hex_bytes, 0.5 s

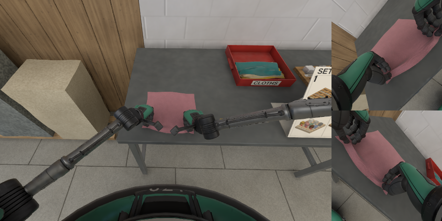R 98 607 338, 0 100 2, -19 -2 98, 3, tips 15 36 124, 21 53 125, 4 55 125, -13 49 122, -28 51 109. L -78 607 363, 0 100 3, -31 3 -95, 6, tips 15 -37 123, 21 -57 125, 4 -59 125, -12 -56 122, -28 -57 109. Base. Head 0 54. Camera 622, 0 82 58, 100 0 0

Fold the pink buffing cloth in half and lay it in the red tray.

800800800800800800FFF8008347F78007DC7FF8007F3800800800800800800800800800800800800800F6D7F881B80D8067FB80A8008008008008258027FD81E800800800800800800
